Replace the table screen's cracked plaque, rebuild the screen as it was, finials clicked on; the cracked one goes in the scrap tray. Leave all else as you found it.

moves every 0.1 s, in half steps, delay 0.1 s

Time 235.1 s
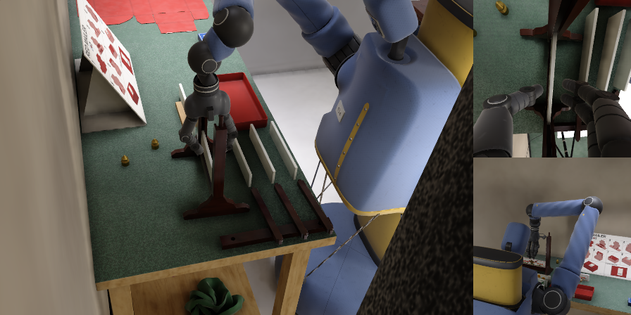C542 R492719504506600501597493522033t500472676i515528678m485528678e504613613

R503520497
R504534499m500495500
R504540499t500504500i500496500m500495500
R503532497i500496500m500495500
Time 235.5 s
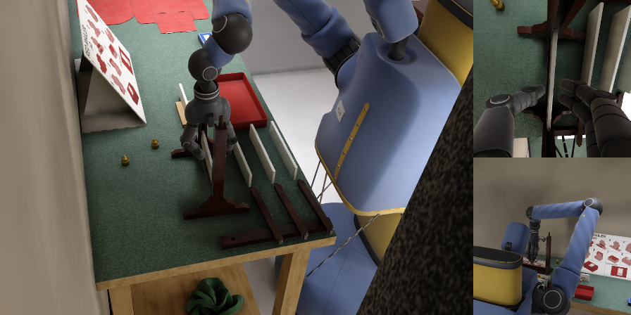C542 R492724503506600501597493522026t500475676i515524678m485523678e502616612

R503520497t500504500i500496500m500495500
R504508499t500504500i500496500m500495500
Ri500496500m500495500
Rt500504501i500496501m500495500
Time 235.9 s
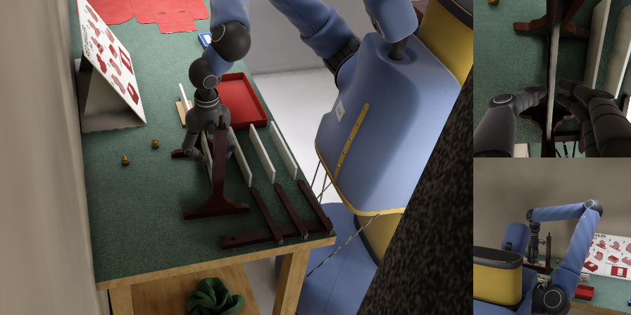C542 R493729503506600501597493522016t500480676i515519678m485517678e499618612

Rt500504501i500496501m500495500
Rt500504500i500495500m500495500
Rt500505500i500494500m500495500
Rt500500499i500494500m500498500
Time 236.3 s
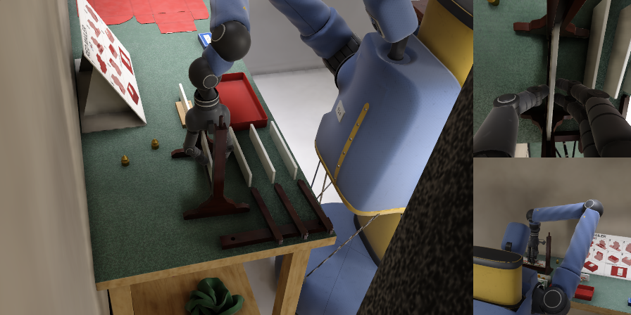C542 R493729503507600501597493522007t500484677i515514678m485512678e499618612

Ri500494500m500500499
Rt500503499i500499499m500498499
Rt500513495i500493496m500491496
Rt500523490i500486493m500483493
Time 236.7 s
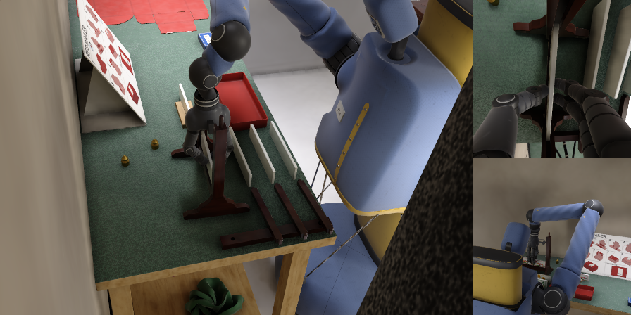C542 R493729503507600501597493522005t500483677i515511679m485511678e499618612

Rt500528486i500480490m500478490
R502496498
R502486500t500526487
R504474499e516486498
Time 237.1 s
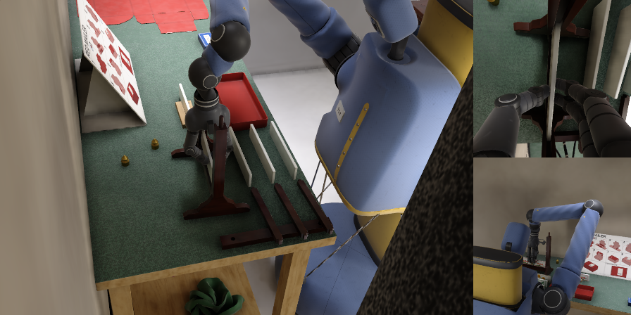C542 R493729503507600501597493522002t500486676i515511678m485510678e499619612

R503452497t500525487
R503428497
R504408499
R502396500
